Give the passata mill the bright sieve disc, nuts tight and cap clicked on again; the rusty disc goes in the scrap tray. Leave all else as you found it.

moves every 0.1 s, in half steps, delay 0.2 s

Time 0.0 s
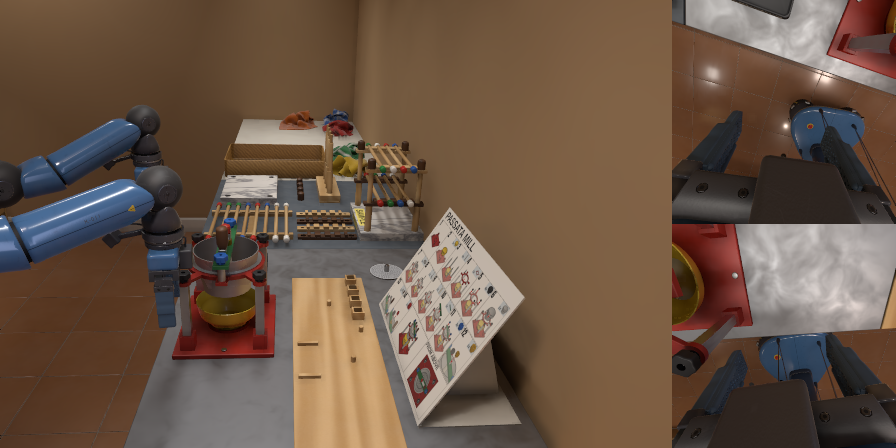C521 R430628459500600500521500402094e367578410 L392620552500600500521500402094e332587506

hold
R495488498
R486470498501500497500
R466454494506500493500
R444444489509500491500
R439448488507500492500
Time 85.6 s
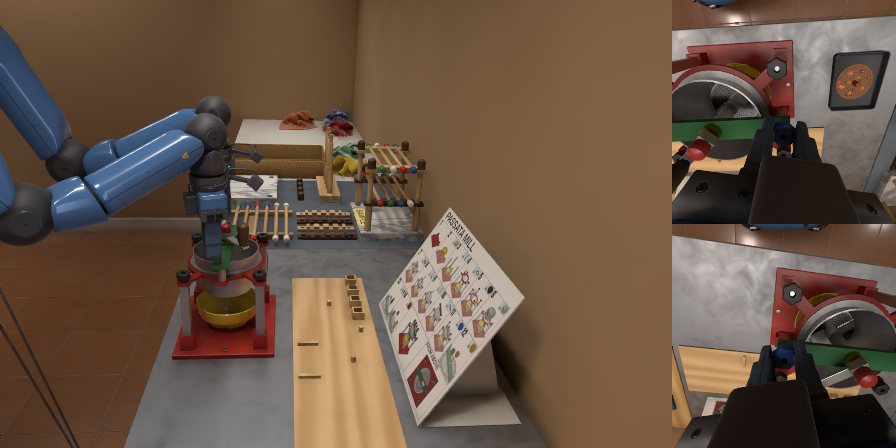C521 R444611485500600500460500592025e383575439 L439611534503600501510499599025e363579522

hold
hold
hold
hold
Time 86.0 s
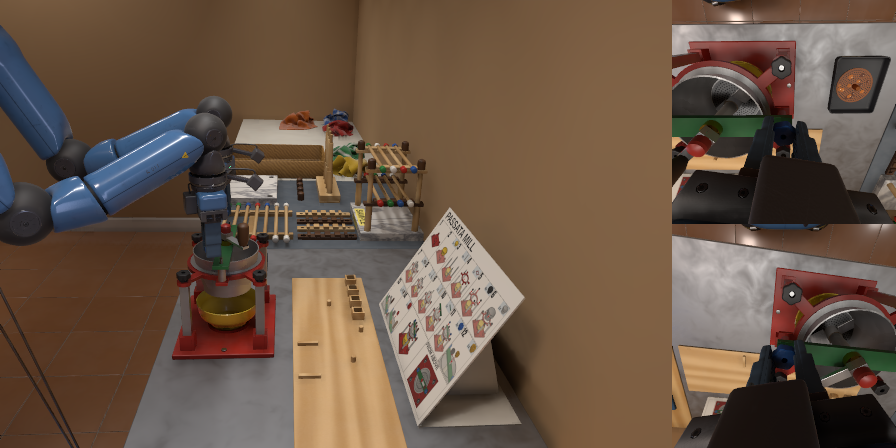C521 R444611485500600500461500592025e383575439 L439611533504600501509499600025e363578522

hold
R505500502 L504500500501500502500
R511500504 L511500499499500503500
R513500505 L514500498499500503500
R513502505 L514502498499500503500
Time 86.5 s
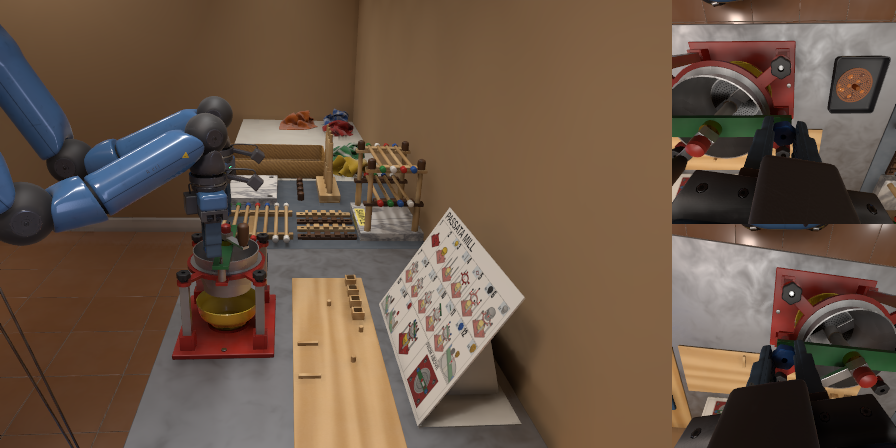C521 R445611485500600500461500592025e384575439 L440611534503600501509499600025e364578522

R511502504 L511504499499500503500
R506502504 L508502498499500503500
R503504503 L504502498
L500502500
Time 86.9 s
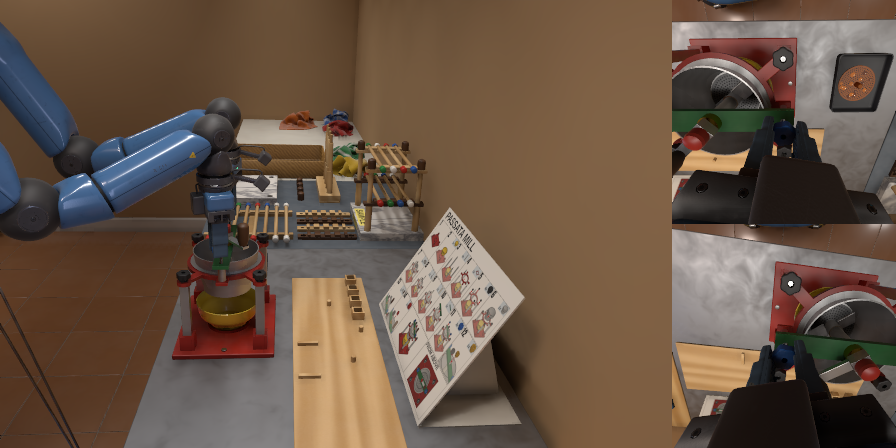C521 R448611486500600500461500592025e386573440 L443611533500600500509500600025e367576523

R500504500 L500506500
R500508500 L500508500
R499510498 L499508498
R499510498 L497508499
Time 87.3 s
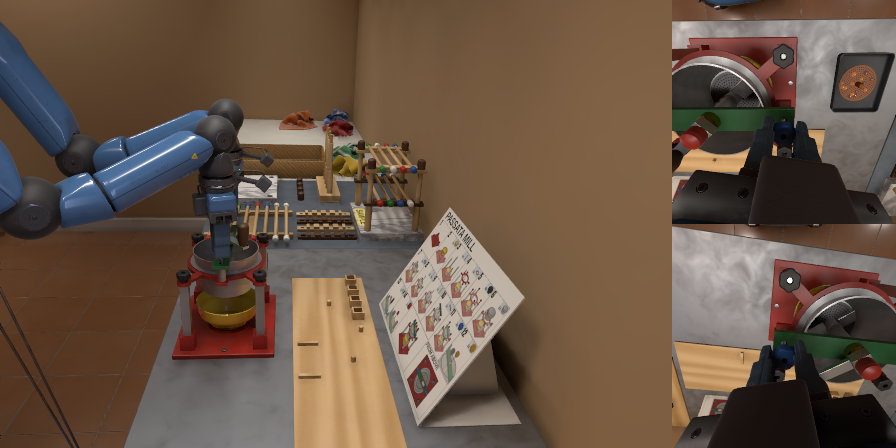C521 R448613486500600500461500592025e386573440 L443613533500600500509500600025e367576523

L498508501
hold
hold
hold
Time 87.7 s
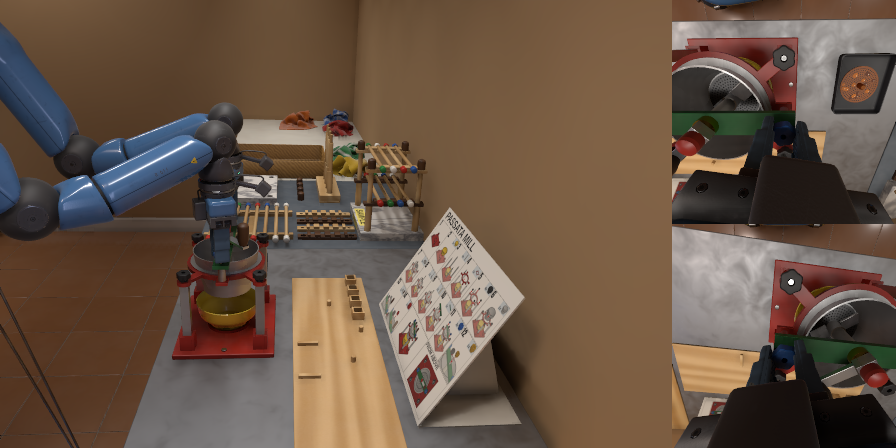C521 R448614486500600500461500592025e385574440 L443614533500600500509500600025e367576523

R498504501 L500504500
R500508500500508500500 L500510500500506500500
R500508500500546500500 L500508500500546500500
R500502500500588500500 L501502502500588500500
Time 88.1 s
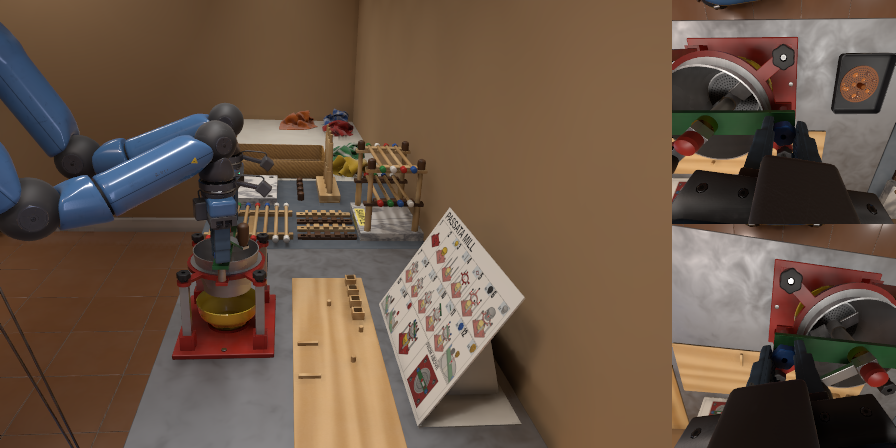C521 R448615486500600500461500592025e385574440 L443615533500600500510500600025e367576523

R500502500500606500500 L501502502500606500500
R500502500500610500500 L500502500500608500500
R500502500500610500500 L500502500500610500500
R500502500500610500500 L500502500500610500500
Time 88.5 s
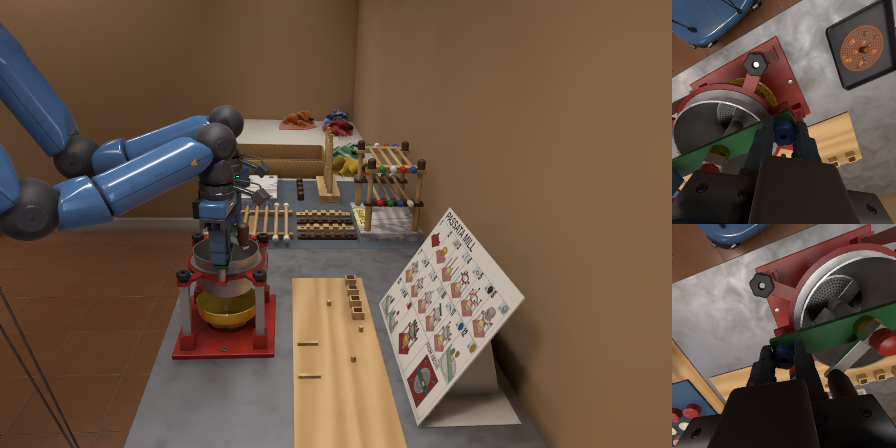C521 R448615486500600500525500597025e385574440 L443615533500600500568500574025e367576523

R500502500500610500500 L500502500500610500500
R499502498500610500500 L500502500500610500500
R499502498500610500500 L500502500500610500500
R499502498500610500500 L499502498500610500500
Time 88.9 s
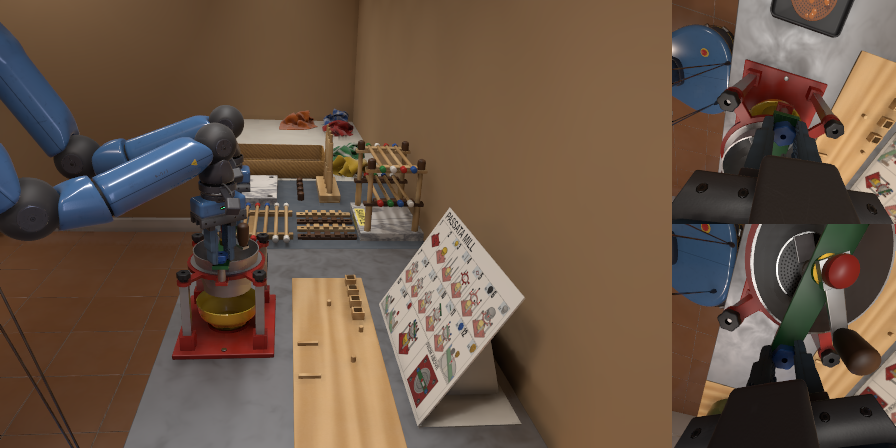C521 R448615486500600500588500547025e385574440 L444615533500600500600500499025e367576523

R499502498500608500500 L499502498500610500500
R499502498500608500500 L499502498500610500500
R497502499500610500500 L499502498500610500500
R497502499500610500500 L499502498500608500500
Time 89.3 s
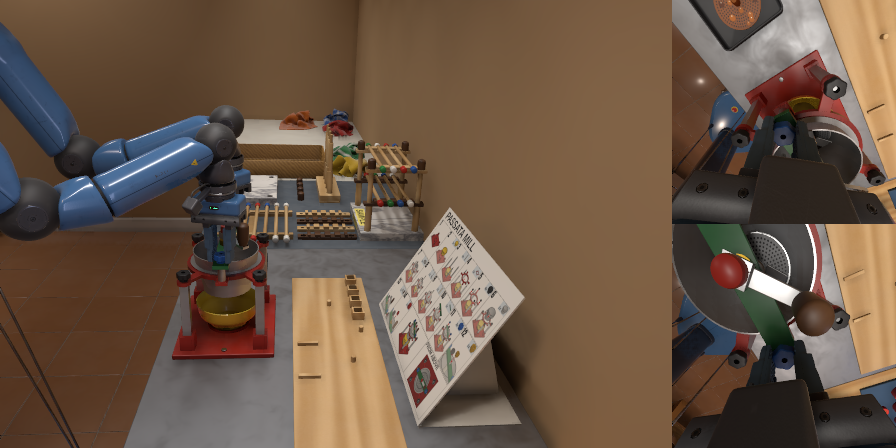C521 R448615486500600500594500467025e385574440 L444615533500600500567500425025e367576522

R498502501500610500500 L497502499500610500500
R498502501500610500500 L497502499500610500500
R498502501500610500500 L497502499500610500500
R498502501500610500500 L497502499500610500500
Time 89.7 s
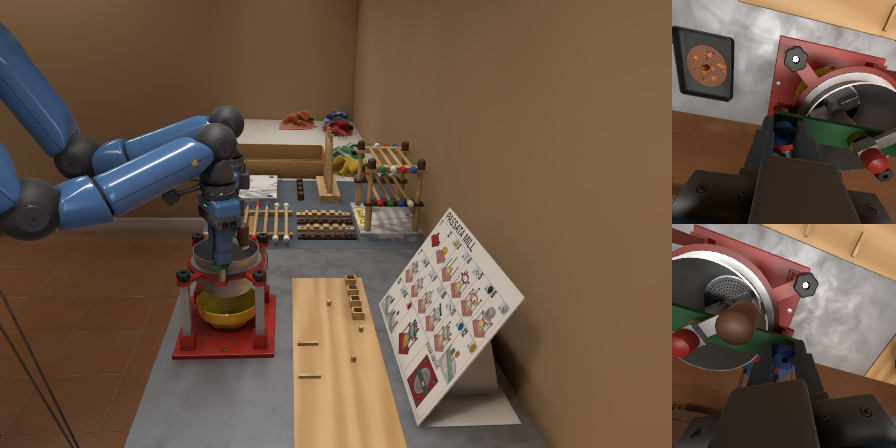C521 R448615486500600500538500408025e385574440 L444615533500600500490500401025e367576522

R498502501500610500500 L497502499500610500500
R498500501500608500500 L497502499500610500500
R498500501500610500500 L497500499500610500500
R498500501500610500500 L498500501500610500500
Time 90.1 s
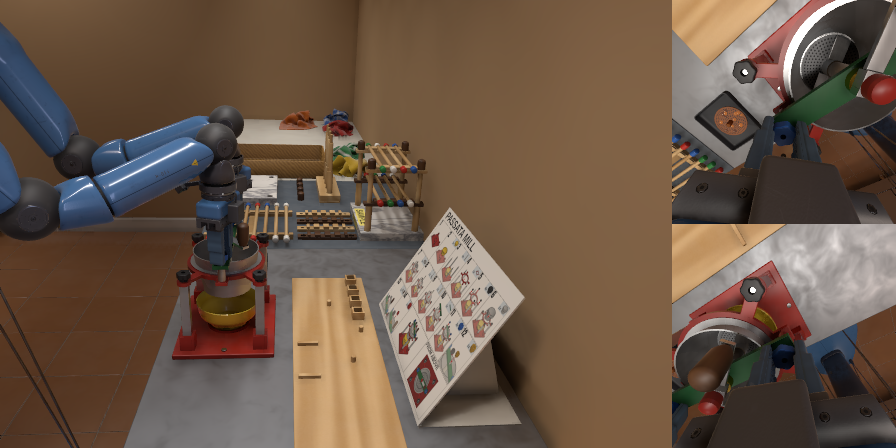C521 R448615486500600500457500410025e385574440 L444615533500600500419500441025e367576522

R498500501500610500500 L498500501500610500500
R498502501500602500511 L496502502500602500511
R498502501500564500500 L498502501500564500500
R499500503500524500500
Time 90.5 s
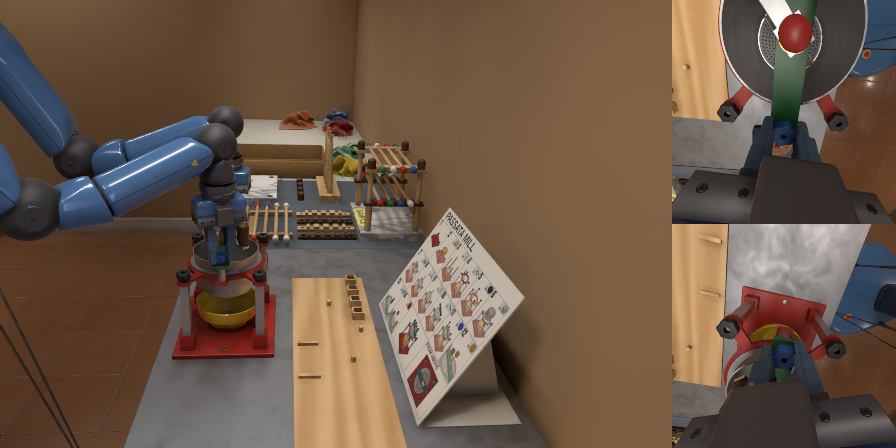C521 R448615486500600500405500470025e385574440 L443615533500600500402500519025e366577522

L498502501500504500500
R499500503500492500500 L498500501500494500500
R500500500500456500500 L500498500500456500500
R499500498500418500500 L500498500500416500500
